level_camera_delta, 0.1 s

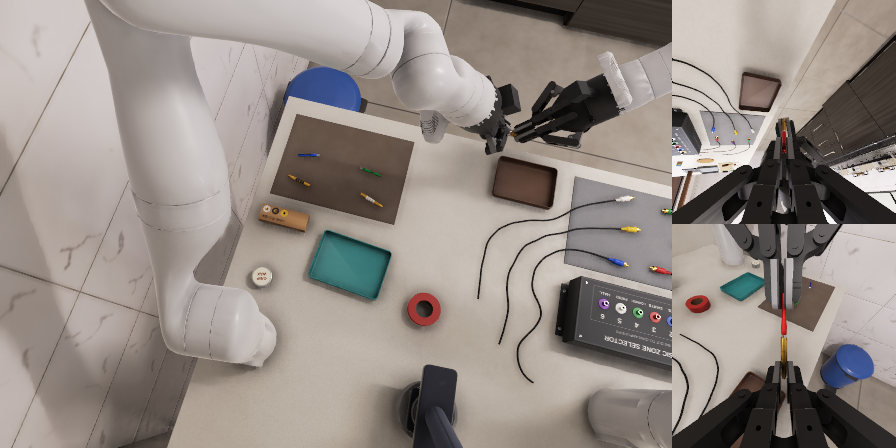R 345 767 422, -78 61 -15, -24 -6 97, 6. L 274 707 401, 59 79 19, -11 -15 98, 4. Camera 903, 0 95 30, 100 0 0

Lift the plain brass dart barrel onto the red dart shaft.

R500500500500500500494 L501500500524533508496
